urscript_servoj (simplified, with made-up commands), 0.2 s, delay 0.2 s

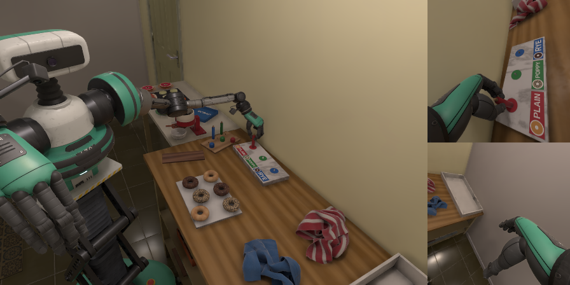R joints -5 132 36 100 117 -71 33, 447 -261 538, 0 0 -100, 100 0 0, 96, tips 15 -12 123, 21 106 124, 4 106 125, -13 107 122, -28 104 102. L joints 8 62 28 41 75 -67 -59, 338 756 91, 0 3 -100, -100 -4 0, 7, tips 15 -36 124, 24 -57 125, 6 -58 125, -10 -41 56, -22 -41 51. Torso joints 371. Base. Camera 785 -367 841, -44 71 -55, 85 53 0
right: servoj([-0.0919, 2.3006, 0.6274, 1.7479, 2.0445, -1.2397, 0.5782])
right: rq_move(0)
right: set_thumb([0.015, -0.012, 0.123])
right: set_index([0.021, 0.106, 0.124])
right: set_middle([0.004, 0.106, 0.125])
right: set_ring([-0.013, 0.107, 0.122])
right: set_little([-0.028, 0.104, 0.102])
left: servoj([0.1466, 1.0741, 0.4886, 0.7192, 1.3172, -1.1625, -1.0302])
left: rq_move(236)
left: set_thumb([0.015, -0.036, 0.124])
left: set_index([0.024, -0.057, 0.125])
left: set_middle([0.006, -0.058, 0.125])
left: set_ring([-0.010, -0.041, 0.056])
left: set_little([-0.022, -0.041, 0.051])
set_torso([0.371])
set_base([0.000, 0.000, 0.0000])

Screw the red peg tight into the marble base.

right: servoj([-0.0910, 2.2995, 0.6269, 1.7488, 2.0441, -1.2400, 0.5781])
left: servoj([-0.0501, 1.0284, 0.5877, 0.9405, 1.2040, -1.0538, -0.6567])
left: rq_move(229)
left: set_thumb([0.015, -0.034, 0.124])
left: set_index([0.024, -0.058, 0.125])
left: set_middle([0.006, -0.060, 0.125])
left: set_ring([-0.010, -0.042, 0.057])
left: set_little([-0.022, -0.041, 0.052])
set_base([0.000, 0.000, -0.0002])
